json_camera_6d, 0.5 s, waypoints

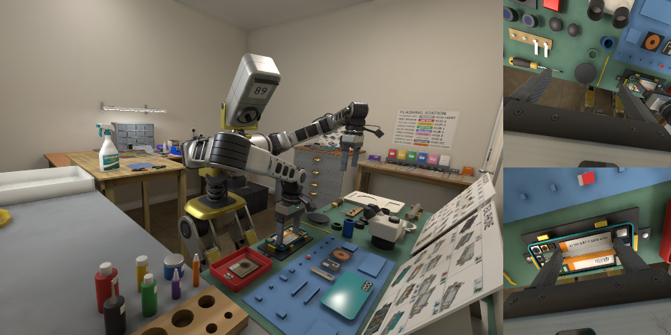R 124 229 802, -6 97 22, -68 12 -73, 84. L 380 -7 919, -6 97 22, -65 13 -75, 110. Base. Camera 430, 6 -97 -22
{"right": {"position": [0.124, 0.229, 0.802], "rotation": [0.733, 0.193, -0.653, -0.678, 0.121, -0.725], "gripper": 0.084}, "left": {"position": [0.380, -0.007, 0.919], "rotation": [0.759, 0.187, -0.624, -0.649, 0.130, -0.750], "gripper": 0.110}, "base": [0.000, 0.000, 0.000]}

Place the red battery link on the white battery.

{"right": {"position": [0.169, 0.241, 0.740], "rotation": [0.732, 0.193, -0.653, -0.678, 0.121, -0.725], "gripper": 0.024}, "left": {"position": [0.380, -0.008, 0.918], "rotation": [0.759, 0.187, -0.624, -0.649, 0.130, -0.750], "gripper": 0.110}, "base": [0.000, 0.000, 0.000]}
